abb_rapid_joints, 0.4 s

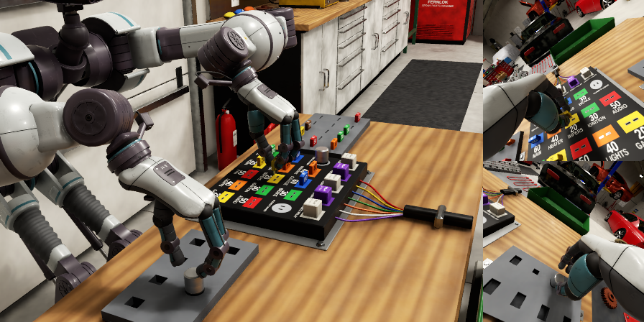R joints 127 65 -81 97 -106 65 -152, 840 -393 77, 2 0 -100, 99 11 2, 31, tips 21 33 153, 34 84 155, 9 84 155. L joints 134 31 -89 110 58 -89 85, 769 -8 84, 5 1 -100, -99 -10 -5, 4, tips 21 -46 153, 34 -70 154, 9 -70 154. Torso joints 272. Base. Camera 1289 -915 525, -51 76 -39, 84 54 -4
T_ROB_R: MoveAbsJ [127.0,65.0,-81.2,97.3,-106.2,64.8,-151.6], vmax, fine, tool0;
T_ROB_R: g_MoveTo 30.8;
T_ROB_R: Set_thumb [21.2,32.5,153.0];
T_ROB_R: Set_index [33.7,83.7,154.7];
T_ROB_R: Set_middle [9.2,83.7,154.5];
T_ROB_L: MoveAbsJ [134.0,30.9,-88.7,110.2,58.0,-89.3,84.8], vmax, fine, tool0;
T_ROB_L: g_MoveTo 4.0;
T_ROB_L: Set_thumb [21.2,-46.0,152.6];
T_ROB_L: Set_index [34.0,-70.2,154.1];
T_ROB_L: Set_middle [8.7,-70.4,153.9];
Set_torso [271.6];
Set_base [0.0,0.0,0.0];

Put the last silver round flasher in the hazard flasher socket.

T_ROB_R: MoveAbsJ [125.9,65.2,-81.4,97.5,-107.2,63.8,-150.7], vmax, fine, tool0;
T_ROB_R: g_MoveTo 30.9;
T_ROB_R: Set_thumb [21.5,32.2,153.7];
T_ROB_R: Set_middle [9.3,83.7,154.6];
T_ROB_L: MoveAbsJ [133.4,30.4,-89.1,110.0,57.3,-90.1,86.4], vmax, fine, tool0;
T_ROB_L: g_MoveTo 0.0;
T_ROB_L: Set_thumb [22.9,-60.6,147.6];
T_ROB_L: Set_index [32.5,-62.7,151.4];
T_ROB_L: Set_middle [8.4,-63.9,151.1];
Set_base [0.0,0.1,0.0];
